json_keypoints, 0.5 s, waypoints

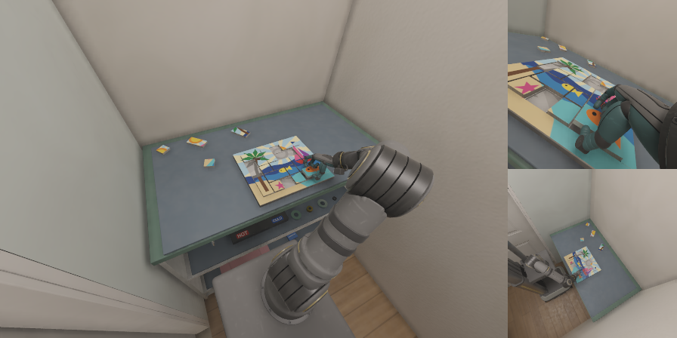R 353 -262 43, 11 41 -90, 99 3 14, 24, tips 14 14 91, 13 64 91, 6 38 53. Base. Camera 11 125 585, 61 -28 -74, -41 -91 0
{"arm": {"points": [339.2, -311.0, 152.0, 330.8, -262.4, 40.4, 374.7, -261.1, 46.5], "thumb": [13.7, 14.1, 90.6], "index": [13.4, 63.9, 91.4], "middle": [5.5, 38.0, 52.8]}, "base": [0.0, 0.0, 0.000]}

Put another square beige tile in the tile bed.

{"arm": {"points": [339.3, -310.5, 140.1, 338.6, -261.7, 29.6, 367.2, -260.8, 33.5], "thumb": [14.0, 22.0, 88.7], "index": [14.4, 55.0, 88.4], "middle": [5.5, 38.0, 52.7]}, "base": [0.1, 0.1, 0.000]}
